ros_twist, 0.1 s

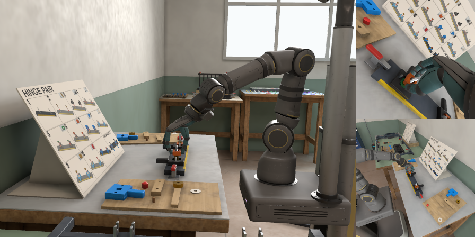R 407 152 59, 0 -1 -100, 100 0 0, 20, tips 14 21 104, 21 54 105, 6 55 105. Base. Camera 336 1143 327, 7 -98 -17, -100 -7 2

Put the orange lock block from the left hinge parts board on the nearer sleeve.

twist: {linear: {x: 0.003, y: -0.002, z: -0.025}, angular: {x: 0.00, y: 0.00, z: 0.00}}
gripper: {position: 0.005}
thumb: {thumb_x: 0.000, thumb_y: 0.000, thumb_z: 0.000}
index: {index_x: 0.000, index_y: 0.000, index_z: 0.000}
middle: {middle_x: 0.000, middle_y: 0.000, middle_z: 0.000}
cmd_vel: {linear: {x: 0.000, y: 0.000}, angular: {z: 0.00}}
